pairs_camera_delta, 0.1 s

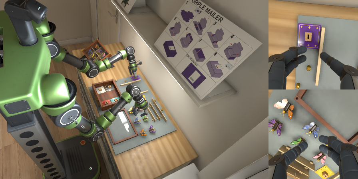R 34 176 1286, -11 66 74, -93 -33 14, 24, tips 0 -21 145, 12 20 147, -12 20 147. L -7 -125 1581, 3 58 81, 42 73 -54, 29, tips 0 24 145, 12 -22 146, -12 -22 147. Base. Camera 1982, 11 -65 -75

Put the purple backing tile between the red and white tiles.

R: rotation rx=+0.1 ry=-0.1 rz=+0.1 grip=+1 thumb thumb_x=+0 thumb_y=+0 thumb_z=+0 index index_x=+0 index_y=+0 index_z=-1 middle middle_x=+0 middle_y=+0 middle_z=-1 | L: position x=+23 y=-16 z=+31 rotation rx=+3.3 ry=-0.1 rz=-0.1 grip=+1 thumb thumb_x=+0 thumb_y=+0 thumb_z=+0 index index_x=+0 index_y=+0 index_z=+0 middle middle_x=+0 middle_y=+0 middle_z=+0 | base forward=+0 left=+0 turn_left=+0.0
